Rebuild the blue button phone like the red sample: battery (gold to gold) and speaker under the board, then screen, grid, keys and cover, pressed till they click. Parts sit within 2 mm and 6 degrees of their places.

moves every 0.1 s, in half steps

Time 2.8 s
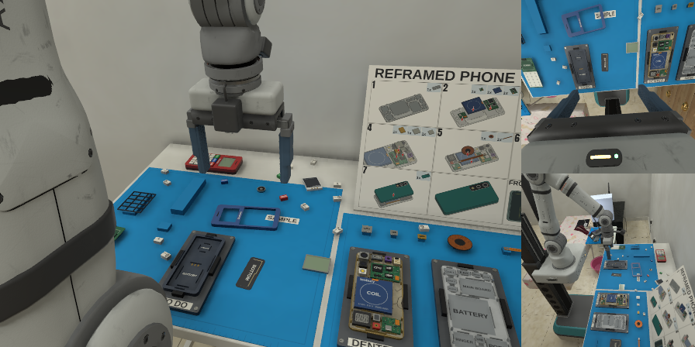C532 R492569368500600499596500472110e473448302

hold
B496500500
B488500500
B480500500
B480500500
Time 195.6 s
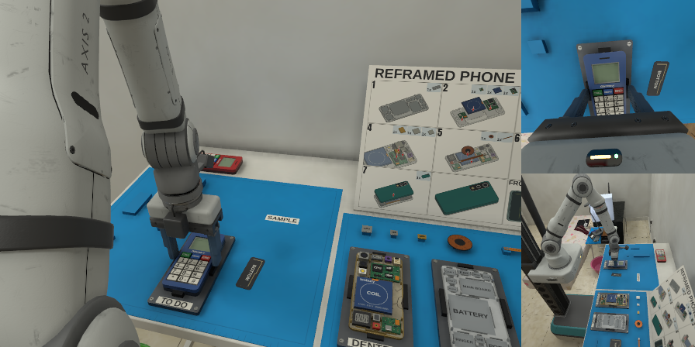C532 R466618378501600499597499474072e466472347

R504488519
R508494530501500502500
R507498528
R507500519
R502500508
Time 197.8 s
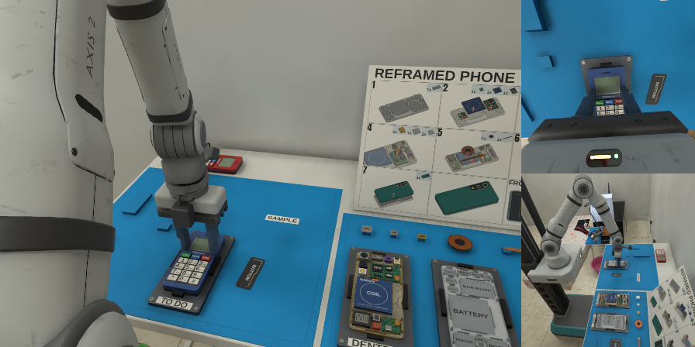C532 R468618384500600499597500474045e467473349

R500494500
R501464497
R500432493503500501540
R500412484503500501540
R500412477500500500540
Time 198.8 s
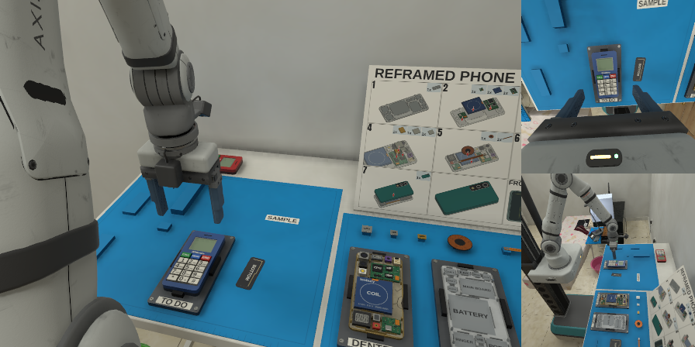C532 R468594378500600500597500474094e467458326

R499494498500500500500
hold
hold
hold
hold
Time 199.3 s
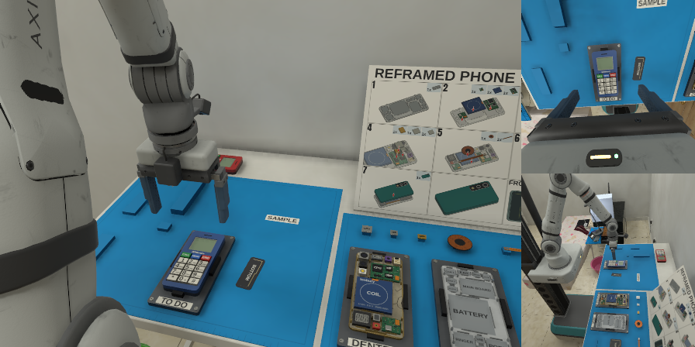C532 R468593378500600500597500474110e467457325

hold
hold
hold
hold
hold
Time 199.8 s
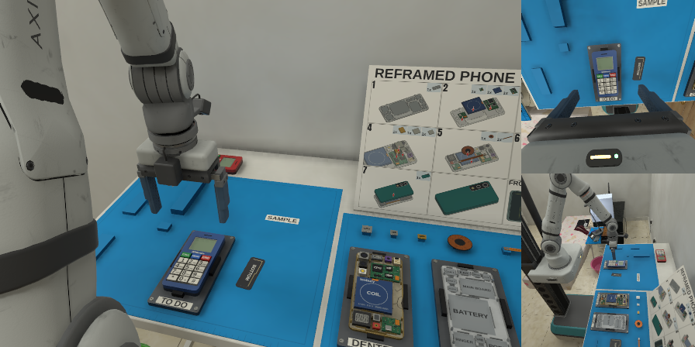C532 R468593378500600500597500474110e467457325

done
